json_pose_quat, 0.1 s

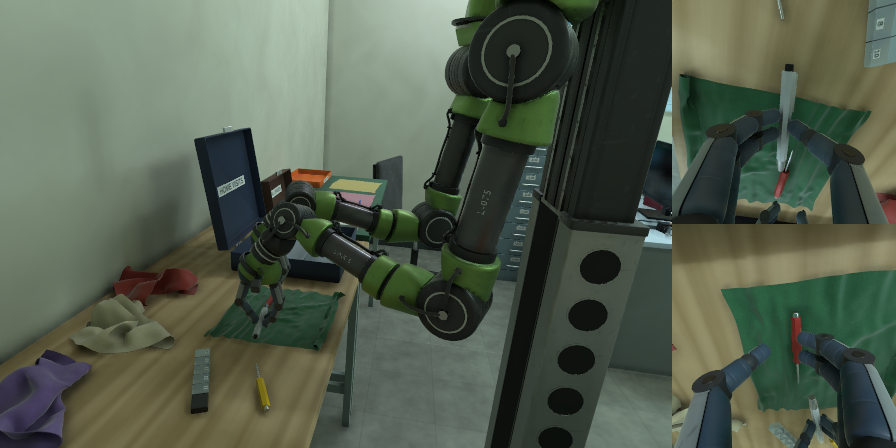R 547 -85 877, 5 5 -100, -100 -1 -5, 30, tips 0 -24 145, 12 23 146, -12 23 147. L 502 78 871, 0 -2 -100, 99 14 -1, 8, tips 0 13 145, 12 -12 146, -12 -12 147. Base. Camera 219 847 1356, 15 -94 -31, -98 -18 5
{"right": {"position": [0.547, -0.085, 0.877], "rotation": [0.035, -0.709, 0.704, -0.003], "gripper": 0.030, "thumb": [0.000, -0.024, 0.145], "index": [0.012, 0.023, 0.146], "middle": [-0.012, 0.023, 0.147]}, "left": {"position": [0.502, 0.078, 0.871], "rotation": [0.004, 0.655, 0.755, -0.008], "gripper": 0.008, "thumb": [0.000, 0.013, 0.145], "index": [0.012, -0.012, 0.146], "middle": [-0.012, -0.012, 0.147]}, "base": [0.000, 0.000, 0.000]}

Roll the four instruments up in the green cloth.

{"right": {"position": [0.563, -0.100, 0.884], "rotation": [0.033, -0.709, 0.704, 0.007], "gripper": 0.029, "middle": [-0.012, 0.023, 0.146]}, "left": {"position": [0.500, 0.031, 0.869], "rotation": [0.009, 0.678, 0.735, -0.015], "gripper": 0.000, "thumb": [0.000, 0.003, 0.141], "index": [0.012, -0.002, 0.142], "middle": [-0.012, 0.000, 0.142]}}
